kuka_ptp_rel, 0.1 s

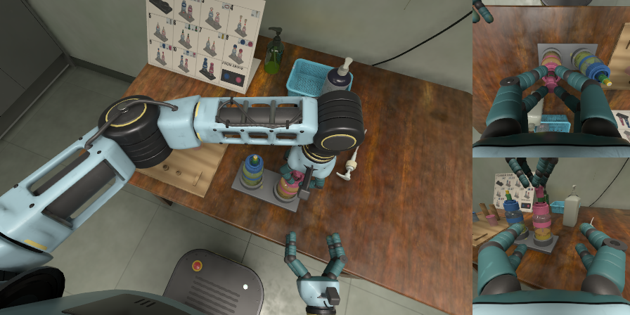R joints -61 52 -12 135 66 34 44, 324 -192 131, 94 33 -7, 33 -94 0, 82, tips 19 -49 131, 19 49 131, -19 49 131, -19 -49 131. L joints 81 -7 -77 71 77 -100 -14, 436 -113 209, 0 -1 -100, 1 100 -1, 9, tips 19 13 131, 19 -13 131, -19 -12 131, -19 12 131. Torso joints 678. Base. Camera 211 -41 711, 39 14 -91, 36 -93 1

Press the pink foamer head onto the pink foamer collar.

R: GRIP(82.4)
L: PTP_REL {A1 -0.17, A2 -0.01, A3 -0.12, A4 -0.11, A5 -0.13, A6 0.18, A7 -0.09}
L: GRIP(9.3)
